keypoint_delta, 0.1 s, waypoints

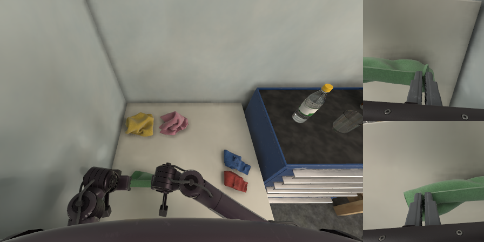R -46 704 187, 0 98 18, -100 0 0, 4. L -236 703 185, 0 98 18, -100 0 0, 4. Base. Head 0 54. Camera 1644, 0 81 58, 100 0 0

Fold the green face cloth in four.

R502466528497500498506500498 L503466530504500496495500496 B500500500 E502499
